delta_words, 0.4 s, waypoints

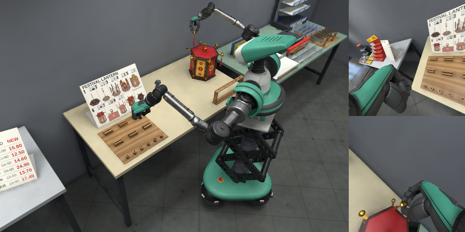R 176 950 1902, 0 100 -1, -79 1 62, 11, tips 15 34 124, 24 58 125, 7 60 125, -10 42 56, -22 41 51. L -151 994 1011, -1 100 1, 100 1 -3, 0, tips 21 -44 80, 17 -46 124, 6 -44 74, -10 -40 67, -22 -39 60. Base. Camera 1323, 2 69 72, 100 -3 0

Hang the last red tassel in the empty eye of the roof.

R left 43 down 23 away 45 tipaway 1 cw 12 close 11t501510497i499495498m500494497r500500500l501499501 L right 0 cw 1t500499501i500499500m500500500r500500500l499500501 B500500501
